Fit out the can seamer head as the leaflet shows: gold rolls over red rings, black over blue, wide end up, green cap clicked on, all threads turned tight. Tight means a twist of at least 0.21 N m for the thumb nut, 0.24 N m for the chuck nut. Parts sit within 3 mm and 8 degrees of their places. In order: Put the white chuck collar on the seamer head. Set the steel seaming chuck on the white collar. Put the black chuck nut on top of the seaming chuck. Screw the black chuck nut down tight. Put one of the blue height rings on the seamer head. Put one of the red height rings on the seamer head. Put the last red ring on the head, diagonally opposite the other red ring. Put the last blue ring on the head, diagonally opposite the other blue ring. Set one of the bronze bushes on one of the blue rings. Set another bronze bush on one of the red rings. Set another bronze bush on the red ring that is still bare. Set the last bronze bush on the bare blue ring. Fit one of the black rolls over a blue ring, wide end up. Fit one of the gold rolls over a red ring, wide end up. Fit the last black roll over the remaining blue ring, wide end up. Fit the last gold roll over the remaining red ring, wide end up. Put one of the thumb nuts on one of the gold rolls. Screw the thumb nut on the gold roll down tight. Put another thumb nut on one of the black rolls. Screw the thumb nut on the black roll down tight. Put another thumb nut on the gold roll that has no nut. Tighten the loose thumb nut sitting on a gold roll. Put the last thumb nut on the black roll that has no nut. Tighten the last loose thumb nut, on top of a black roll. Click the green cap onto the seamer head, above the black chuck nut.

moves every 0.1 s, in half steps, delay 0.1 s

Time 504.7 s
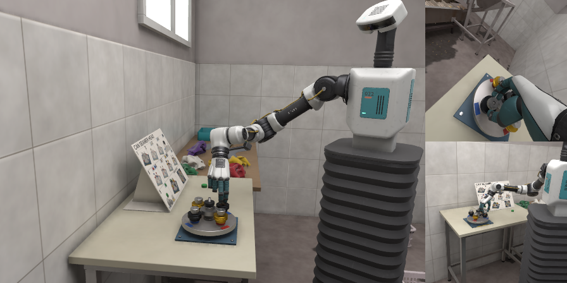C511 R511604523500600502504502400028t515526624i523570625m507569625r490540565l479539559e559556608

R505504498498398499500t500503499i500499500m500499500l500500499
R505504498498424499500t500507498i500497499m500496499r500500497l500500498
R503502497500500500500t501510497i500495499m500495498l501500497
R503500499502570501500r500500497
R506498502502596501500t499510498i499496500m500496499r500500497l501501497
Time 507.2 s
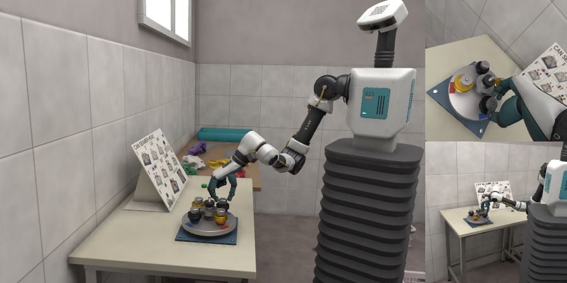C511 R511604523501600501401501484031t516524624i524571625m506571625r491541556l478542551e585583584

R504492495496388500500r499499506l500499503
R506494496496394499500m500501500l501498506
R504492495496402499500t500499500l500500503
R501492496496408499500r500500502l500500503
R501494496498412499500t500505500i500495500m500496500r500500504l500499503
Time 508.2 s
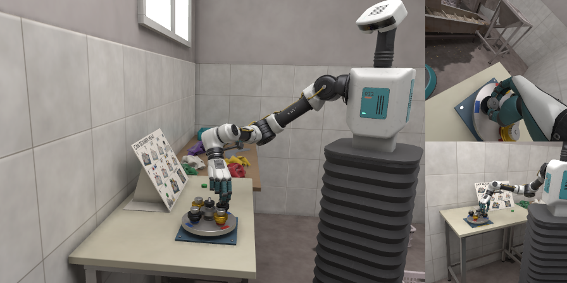C511 R511605523500600501532501405026t515527624i524568626m506569625r490540566l479539560e557558600

R503502497498436499500t500503499i500496499m500496499r500500499l500500499
R503498497500474500500t500508498i499494499m500494499r500500497l500500497
Rt500511497i499494498m500495498l501500497
Ri499496499m500497499r500500497
Rt500511497i500495499m500496499r500500497l501501497
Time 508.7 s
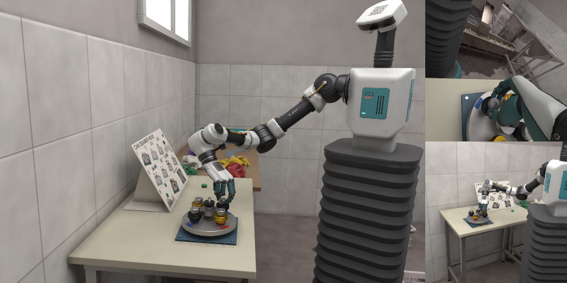C511 R512606523501600500571499430023t516528624i523566625m506567625r490540563l479539557e555561584

R503496499502528501500
R503498499502568501500r500500497
R502498501499596502500r500501497l500500498
R502496501499598502500
R502498501500592500500r500501497l500500498
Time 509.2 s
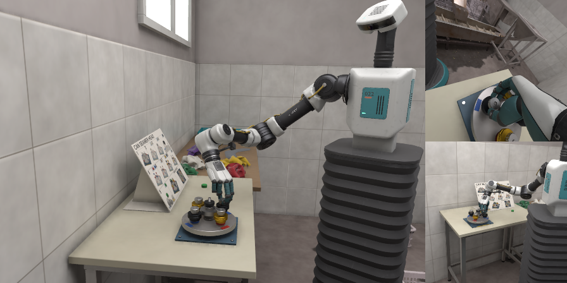C511 R512606523500600501539501408023t516528624i524565625m506567625r490540559l479540554e557560598

R501498498500588500500
R501498498499588502500
R501498498499586502500t502508498i499496499r500501499l500501499
R501498498500592500500t501506499i499497499
R501498498502598501500t502507499i499496499r499502499
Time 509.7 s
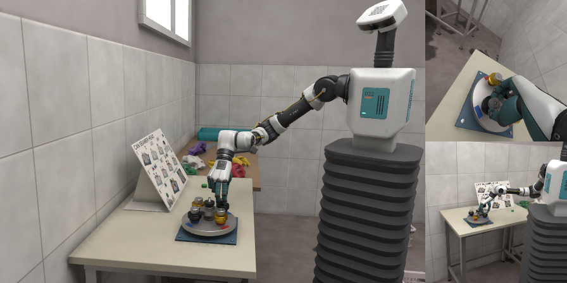C511 R512606523500600500463500407023t515529624i524565625m506568625r490541557l479540552e565560611

R500498500502606501500t501506499i499496499m500496499l500501500
R500498500502612501500t501507498
R500500500502620501500t501509498i499495499m500495498
R500498500504622501500t501510497
R500498500504626500500t501511497i498494498m500495498
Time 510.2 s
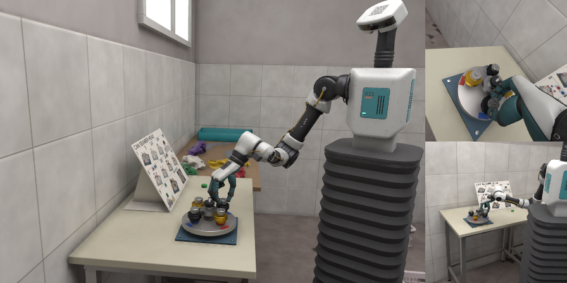C511 R512606523501600499403500475023t516528624i524566625m506566625r490543556l478542551e584582589

R500498500504628500500
R500498500504612501500t500508498i499495499m500497499
R500492500502528501500t500503499i500499500m500499500
R502488501500436500500t501499500i501502500m500502500
R503484503500384500500t501497500i501504500m500503500
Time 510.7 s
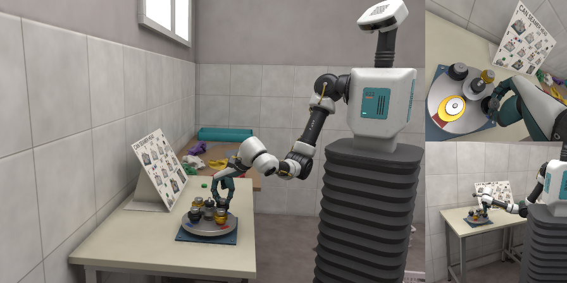C511 R512606522500600500418501557023t515527624i524565625m506566625r490543556l478542551e588583561

R503484503499374502500t500497500i500505500m500505500
R502488501499374502500m500503500
R503494497499374502500i500502500
R504494495498380499500t499499500i500502500m500501500r500500503l500500502
R506496496496386499500t499499500r500499504l501498505
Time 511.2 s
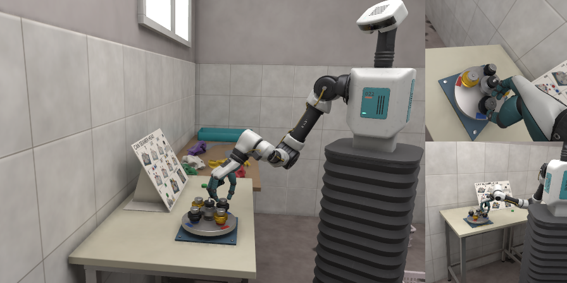C511 R511604523500600501414500449032t517523624i524571625m506570625r490543556l478542551e576574601

R506494496496396499500t499499500r501496505l500499503
R505494498498404499500t499499500r500498505l501498505
R503494497498410499500t499500500i499499500r500499505
R501496496498410499500t499504500i499496500m500496500r500500505l501499504
R501498496499410497500r500500503
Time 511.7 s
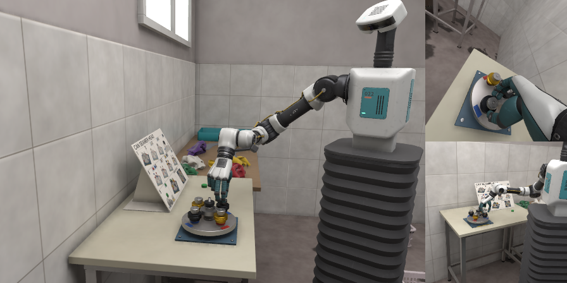C511 R512604523500600502475501403034t515522624i524572625m506571625r490540563l479539558e562557611

R501500496499412497500t500504500i500496500
R501504498496406499500t500504500i500501500m500501500
R503506499498398499500i500501500
R503504497498428499500t500499500i500499500m500500501
R503500497500508500500t500502499i500496499m500497499r500500499l500500499
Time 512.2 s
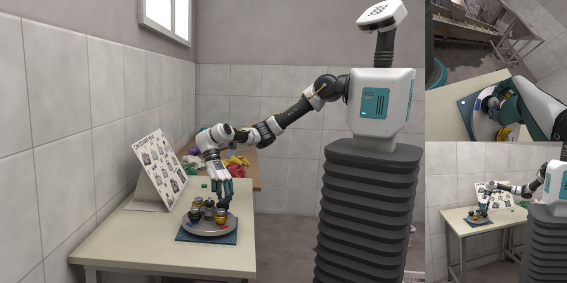C511 R511606523500600500553500415027t515528624i523570625m506570625r490540566l479539560e556560593

R502498501502576501500t500508498i500495499m500495499r500500497l500500497
R505496504500596500500t501511497i500495499m500495498l501500497
R506496502500594500500i499495499r500500497
R505496498500590500500m500495499r500500497l501501498
R503496497499590502500t503507499i499494499l500500498
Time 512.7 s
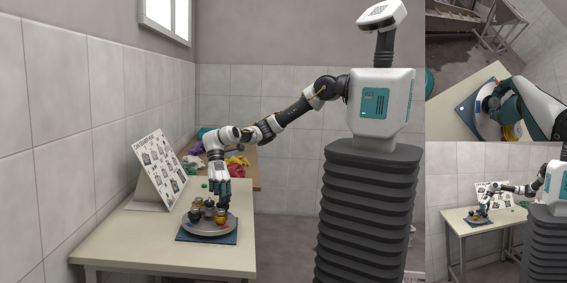C511 R511606523501600501512501401023t514530623i524567625m506568625r490540563l479539557e559558605

R503496497499590502500r500500497l500500498
R503496497499592502500r500500497l500500498
R503498497499598502500t502508498l500501498
R501498496499604502500r500501497l500501498
R501496498501612503500
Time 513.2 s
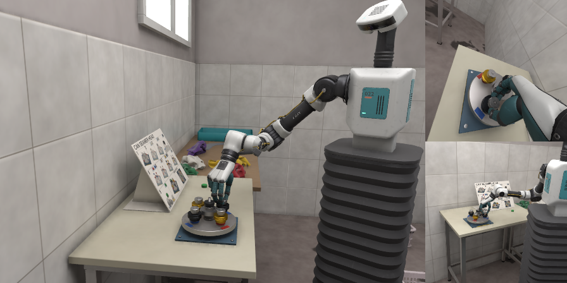C511 R512606523501600500437501422023t515529624i524567625m506567625r490540559l479540553e571567608

R501498498502618501500
R501498498502624501500t501509498r500501499l500501499
R501498498502626501500
R501498498504628501500
R500498500504624501500r499501499
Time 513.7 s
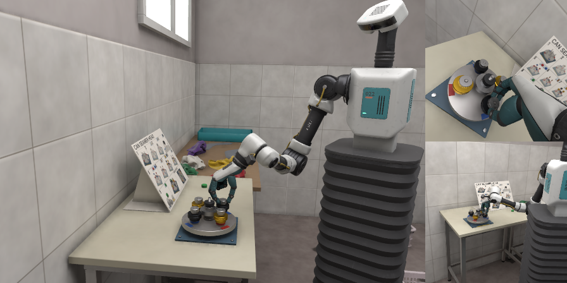C511 R512606523501600499403502524023t515528624i524566625m506566625r490541557l478542551e588584568

R500496500504588501500
R500496500503540503500
hold
R501496503499502502500
hold
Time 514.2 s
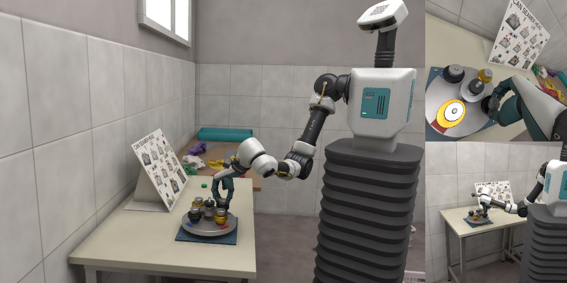C511 R512606522500600500427500568023t514528624i524566625m506566625r490542556l478542551e587582557

hold
R500492500500450500500t501506498i499498499m500498499
R500486500500402500500t500501500i500499500m500499500
R501482503499376502500t500498500i500502500m500502500
R501482503499374502500t500497500i500504500m500504500
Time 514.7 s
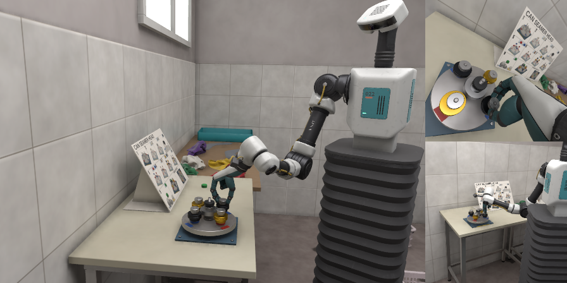C511 R512606522501600500409501542024t515527624i524566625m506566625r490542556l478542551e588584565

R502488501499374502500t499497500i500505500m500505500
R503492497497376501500i500503500m500503500
R505496498498382499500r500500501l500500501
R505496498498388499500i500501500m500501500r500500503
R505494498496396499500t500499500r500499504l501497504
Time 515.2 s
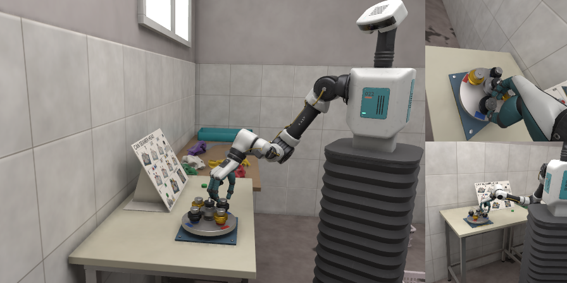C511 R511604523500600502426501433033t515523625i524571625m506571625r490542557l478542552e572569606

R503494497496404499500r500498507l501499503
R501494496496410499500t500502500r500499505l501498506
R501496496498412499500t500506500i500496500m500496500r500499505
R501498498498414499500r500500503l500499504
R501502498498412499500t500505500i500496500m500496500
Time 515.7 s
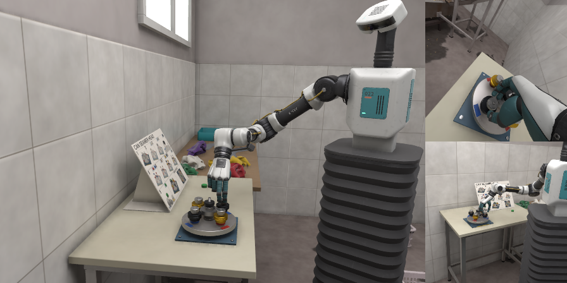C511 R512604523499600501498501400029t515526625i524570625m506570625r490540565l479539558e559556608

R501504498499404497500t500501500i500501500m500501500
R503506499500396500500t501504499i500499500m500498500r500500499l501500499
R503504497498430499500t501508498i499496499m500496499r500500497l501500497
R503500497500508500500t501510497i499495499m500495498
R503500499502576501500r500500497l501501497
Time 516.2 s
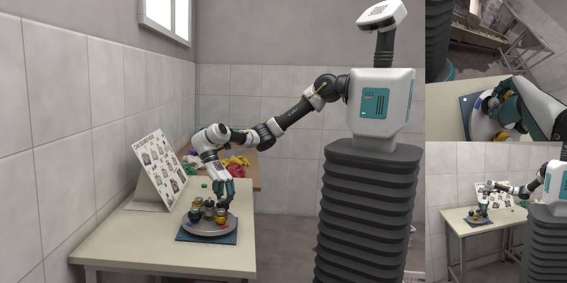C511 R511606523500600500563500422024t516528624i524568625m506568625r490540565l479539558e556561589

R506498502502598501500t499512497i500496499m500496499r500500497l501501497
R504498500500594500500t500511497
R503498497499590502500t501510498r500500497l500500498
R501498496499590502500r500501497l500500498
R501498496499590502500
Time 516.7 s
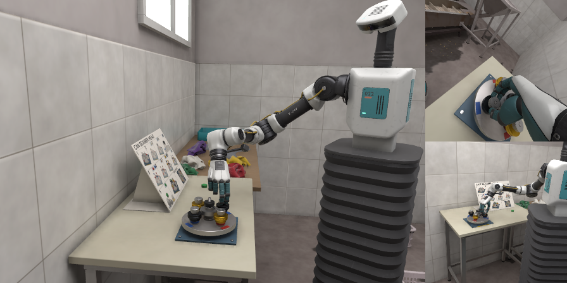C511 R512606523500600501489501401022t514530624i524567625m506568625r490540560l479540554e562558610

R501500496499594502500t502510497r500501498l500501498
R501500496499598502500
R501498496499604502500
R499498497499614502500r500501499l500501499
R499498497501620503500
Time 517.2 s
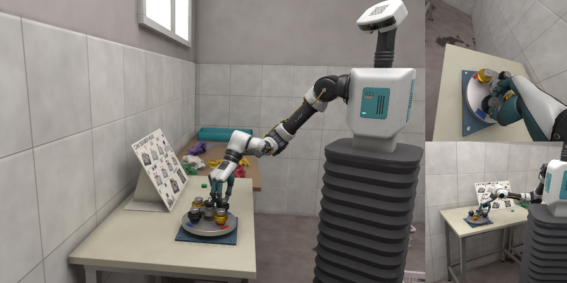C511 R512606523501600500418501442022t515530624i524567625m506568625r490541557l478541552e579577598

R499498497501624503500
R499498497502628501500r500501499
R498498499502630501500
R498498499504622501500t501509498m500497499
R499494502503550503500t501504499i499499500m500499500
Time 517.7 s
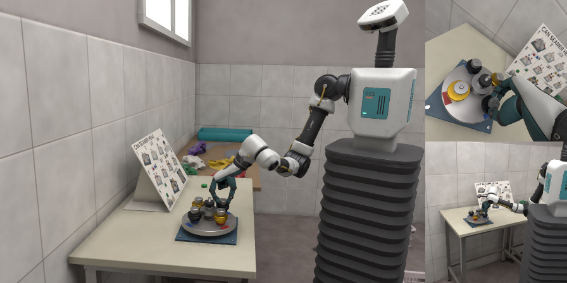C511 R512606522502600499406502535022t515529624i524566625m506567625r490542556l478541551e588584568

R499488502503454503500t500499500i500501500m500501500r500499500
R500486504499392504500t501497500i500503500m500503500
R500482504499376504500t500497500i501505500m500504500
R503486503499374504500i500502500m500503500
R503490499497376501500
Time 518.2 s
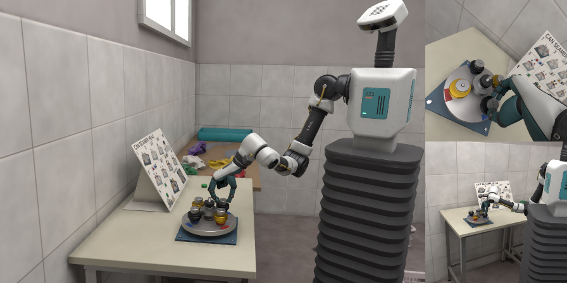C511 R512605523501600501400501504029t515525624i524569625m506570625r490542556l478541551e587584577

R503492497497382501500i500499500
R503492497497388501500t500498500i500501500r500499502l500499504
R503494497496394500500t500497500r500499506l500499503
R503494497496404499500l501498506
R503494497496410499500m500501500
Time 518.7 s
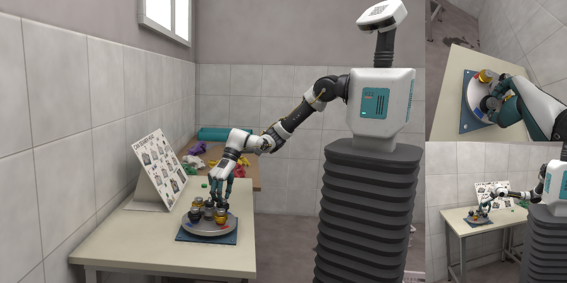C511 R512605523500600502444501417032t515523624i524571625m506571625r490541559l478541554e568565609

R501494496496412499500t500504500i499497500m500496500r500500505l501499505
R499496497498412499500
R499498497497414501500t500504500m500496500
R501502496498408499500t500504500i500502500m500501500
R503506499498398499500
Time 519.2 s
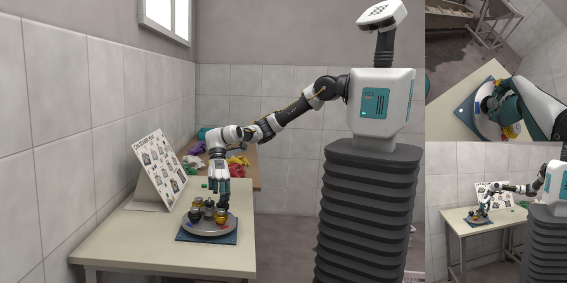C511 R511605523500600501518501402027t515526624i523569625m506568625r490540566l479539560e558557604

R503504499498404499500t500503500
R505500498500440500500i500499500m500497499
Rt500506498i500496500m500495499r500500498l500500498
Rt500510497i499494499m500494498r500500497
Rm500496499l501500497
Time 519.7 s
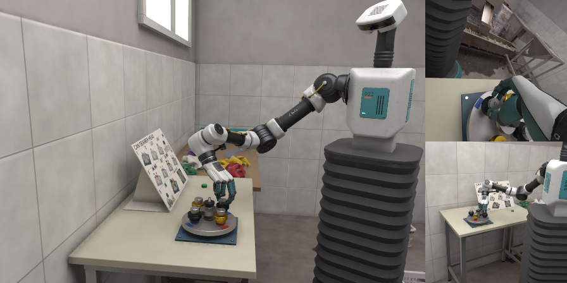C511 R512606523501600500571500430025t516527624i524568625m506567625r490540565l479539559e555561584

Rt500510498m500495499r500500497
R501498498499532502500i500498500r500500497l501501497
R502498501501574503500
R504498501502598501500t499511497r500500497l500500498
R504498501500598500500l500500498
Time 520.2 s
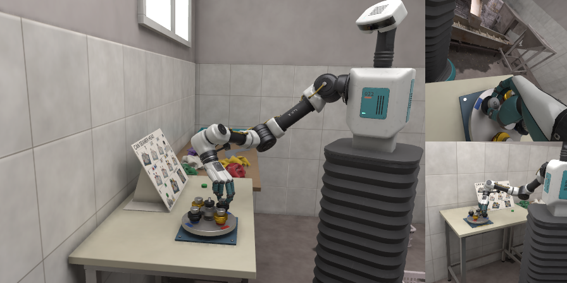C511 R512606523500600501546501411023t516528624i523567625m506567625r491540561l479540555e557560598

R503498499498594499500r499500497l500500498
R501500498499590502500t502509498l500501498
R501500498499588502500
R503498499499588502500m499493498r500501499l500501499
R501500498499592502500
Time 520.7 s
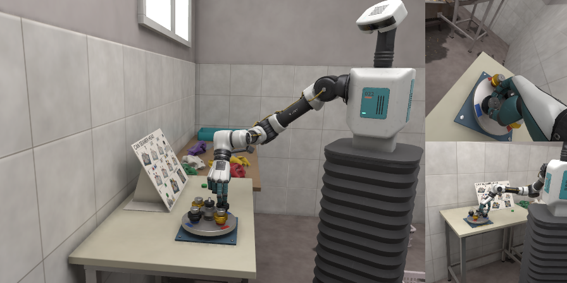C511 R512606523501600500469500405023t516529624i523567625m506568625r490540558l479541552e565561611

R501500498502600501500
R501498498502606501500m500494498r500501499l500501499
R501498498502614501500
R499498497501620503500
R499498497504626501500i499496499r500502499
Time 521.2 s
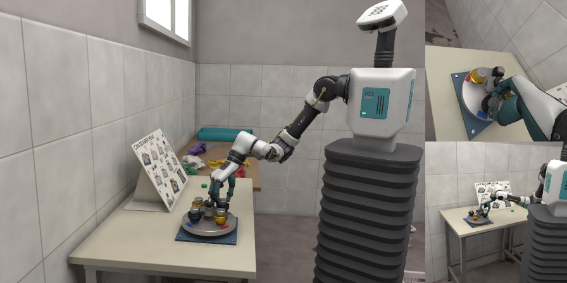C511 R512606523501600499410501456023t516529624i524567625m506566625r490542556l478542551e580578596

R501498498504628501500
R499498497504628501500
R500496500504606501500t502507498i500498499m500498499
R500492500502522501500t502502500i500499500m500499500r500499500
R499488502502436501500t503499500i500502500m500501500
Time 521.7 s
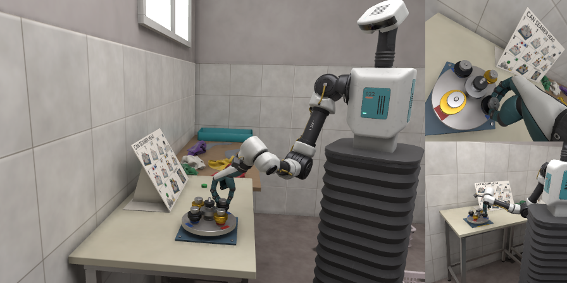C511 R512606522501600499417501556023t512528624i523567625m506566625r490543556l478542551e588583561

R501484503499388502500t503497500i500504500m500503500
R503484503499376502500t501497500m500504500
R504488501499374502500i500502500
R503492499499376502500t500498500m500502500r500500501l500500501
R503494497497382501500t500498500r500497503l500498504
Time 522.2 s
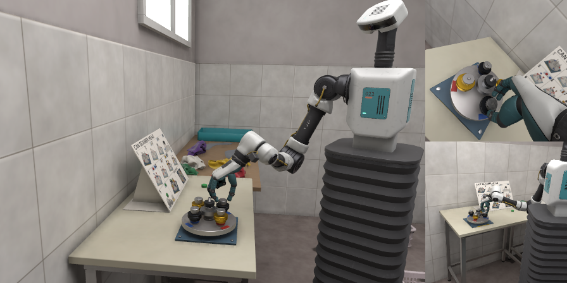C511 R511605523501600501403501477031t515524624i524571625m506570625r490542556l478542551e584582587

R505496498498388499500i500501501m500501500r500498506l500499503
R505496498498400499500r500499504l501498505
R503494499498408499500m500501500r500500503l500500503
R501494498498414499500t500505500i500495500m500496500r500500505l501499505
R499496497498414499500i500494500
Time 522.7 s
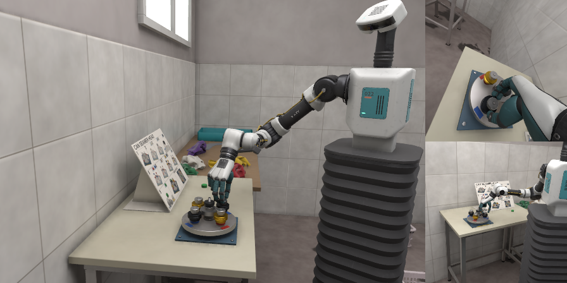C511 R512605523500600501460501408034t515522624i524572626m506571625r490540561l478540556e565560611

R499500497498414499500t500505500i500494500
R500502500498414499500t500504500i500499500m500501500
R502504501498406499500t500501499i500498499m501500500
R503506499498400499500t500505498i499496498m500497499r500500499l500500499
R503504497500452500500t500508498i499493498m500493498r500500497l500500497
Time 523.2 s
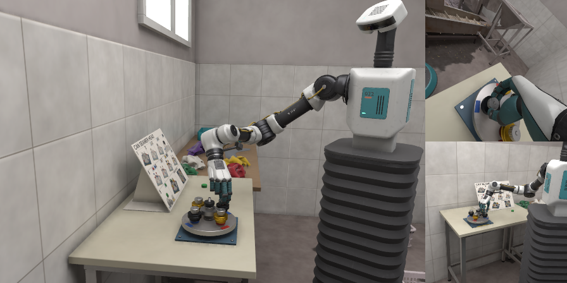C511 R511606523500600500535501406026t515528624i524568626m506569625r490540566l479539560e557559600

R501502498502532501500t500509498l501500497
R501500503502586501500t500511498m500497500r500500497
R501498503500596500500m500498499r500500497l501501498
R502500501500592500500m500496499l500500498
R499500497499590502500t503508498m500493497r500500497l500500498
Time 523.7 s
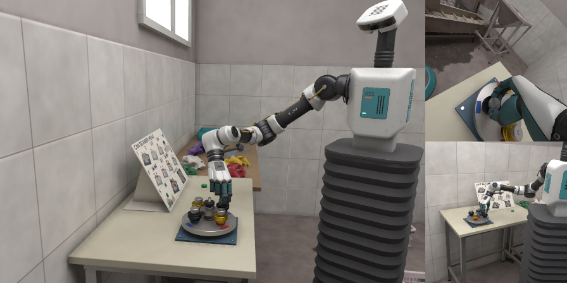C511 R512606523501600501516501401023t514529624i524566625m506569625r491540562l479540556e559558604

R500498496499590502500r500500497l500500498
R501498496499590502500
R501498498501596503500t506508498m499494498r499501498l500501498
R501498498501602503500
R501496498501610503500t508509498i499494499m499497499l500501498
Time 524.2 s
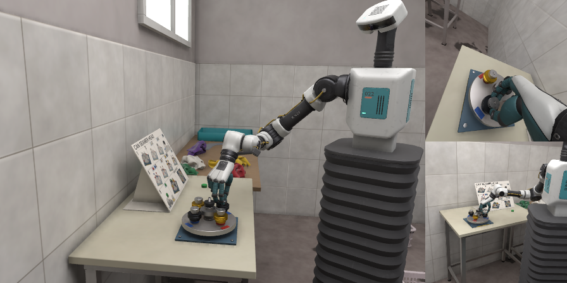C511 R512606523501600500442501419022t512529624i524566625m507566624r490540558l479540553e570566609

R501498498501612503500t506509498r500501499
R504496495499582502500
R504496495502540501500
R501496498502510501500i498493498r500501499l500501499
hold
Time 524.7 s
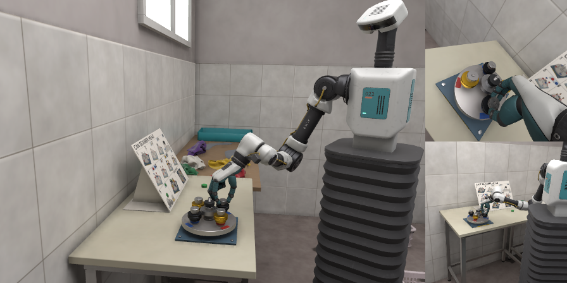C511 R512606523501600500402501479023t514528624i525567626m506566624r490541557l478541551e585583587

hold
hold
hold
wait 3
R500496496
hold
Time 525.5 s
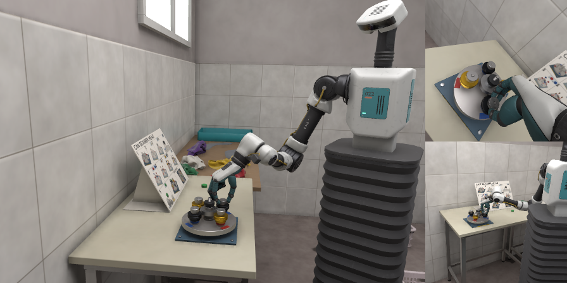C511 R512606523500600500402500479023t515528624i524566625m506566624r490542556l478542551e585583586

hold
R501496498500514500500t506511498i499494499m500498500r499501500
R501496498500526500500
R501496496500522500500
hold
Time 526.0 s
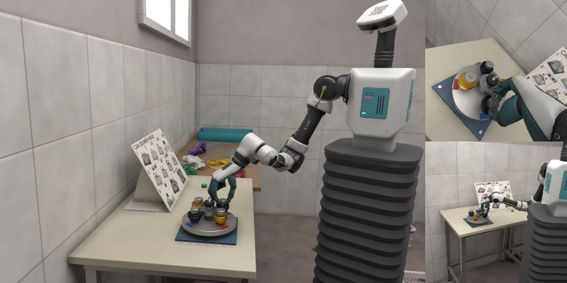C511 R512606523501600500401501487023t514528624i524566626m506566624r490543556l478542551e586583583

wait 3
Rt502511497
hold
hold
Rt502519494i499490497m500494498r500500501l501499501
Rt503531487i498484494m500488495
R501498498500518500500t504534485i497482494m500486494
R499498497500546500500t504535484i497481493m500485494r500500499
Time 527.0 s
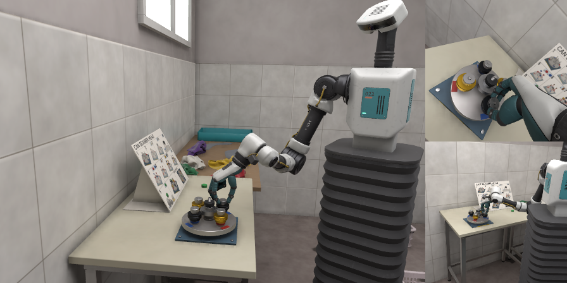C511 R512606522501600500400501492021t517529624i524565625m505565624r490543557l478541551e587584580

R499496497502570501500l500501500
R498496499502580501500t506534485i497482494
R500498500502582501500t508532486i497484494m500486494
R499498502502580501500t510530488i497487495
R501496503502564501500t512527490i497489496m499487495
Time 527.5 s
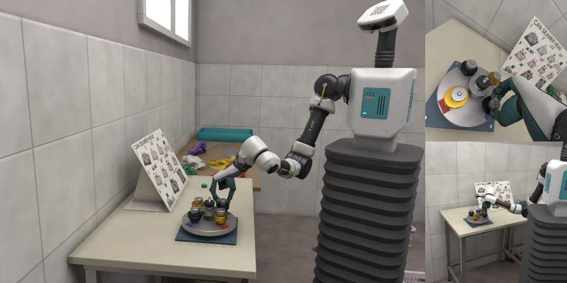C511 R512606522500600499410501544020t510529624i524562625m506566625r490543556l478542551e588584564

R503496503502534501500t515525491i497491497m499488496
Rt508513497i499495499m499494498
R502496505500504500500t501500500i501500500m501499500
Rt500498500i500502500m500502500
R503496503t500497500i500504500m500504500
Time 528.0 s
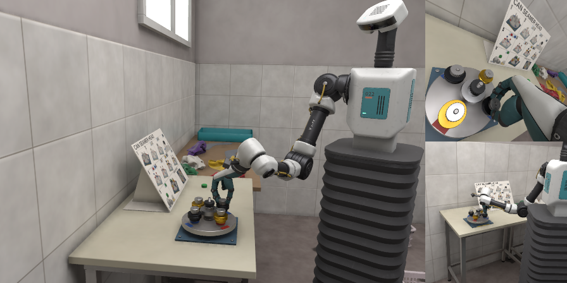C511 R511606522500600500427500568021t508528624i525562625m507567625r490543556l478542551e587582557

Rt501497500i500504500m500505500
Ri500503500m500501500
hold
Rt503498500i499502500r500499502l501498502
R503498499500474500500t504499500r500498506l500499503
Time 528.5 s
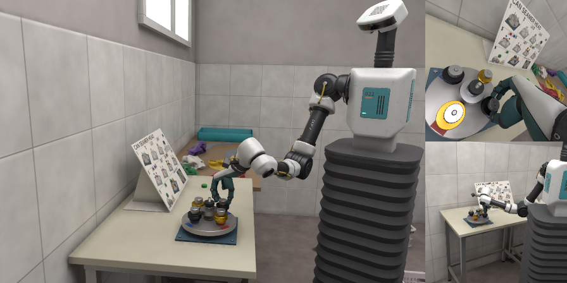C511 R511606522500600500427500569030t508524624i525567625m507570625r490543556l478542551e586582557

R503498499500430500500t505500500l501498505
R504498501500396500500i499501500r500499503l500500504
R503496503500382500500r500500502l500499502
R504494501499404502500t502504500i500496500m499495500r500500504l500499504
R504494500497450501500t501507500l501499503
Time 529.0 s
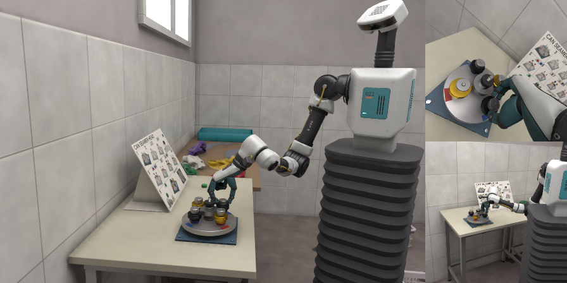C511 R511606523500600501400500505031t514523624i524569625m507569625r490540562l478540557e588585574

Rt501504500m500495500
Rt500499500i499500500m501500500
R501498496500500500500t502514496i498493498m500494497r500500499l500500499
Rt504530489i498485495m499486493r500500497l500500497
Rt504532488i498485495m499485493l501500497
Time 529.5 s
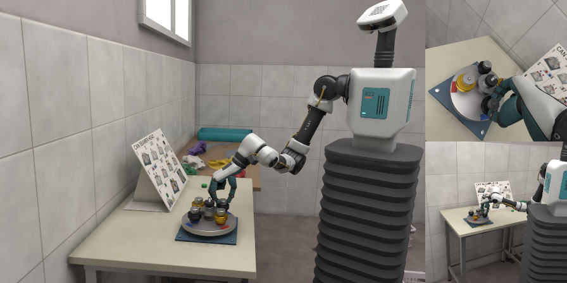C511 R512606522500600500400500492023t515527624i523565625m506565625r490540565l479539559e587584581

Rt504529489m499486494r500500497
R501496498500516500500t504531488i498486495m499485494r500500497l501501498
R501496498500546500500l501500498
R501498498500570500500t505533486i498484495m500484493r500500497l500500498
R500498500502578501500t507535484i497484494m500483492l500500498
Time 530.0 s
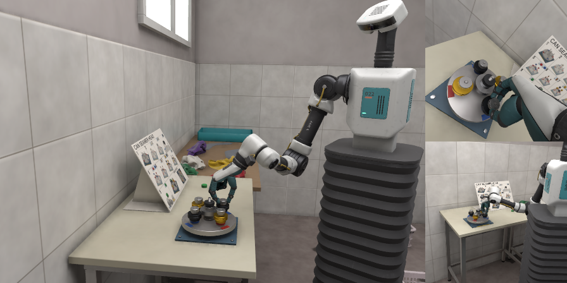C511 R512606522500600499401500511020t511528623i524563624m505565625r490540561l479539555e588585577

R502496501502580501500t510533486i497487495r500501497l500500498
R502496501502582501500t514531488i497488496m499484493l500501498
R501496498500564500500t515528489i497488496m499486494r500501498
R501496498500534500500t518527490r500501498l500501499
Rt520525491i497490496m500487494l500501499
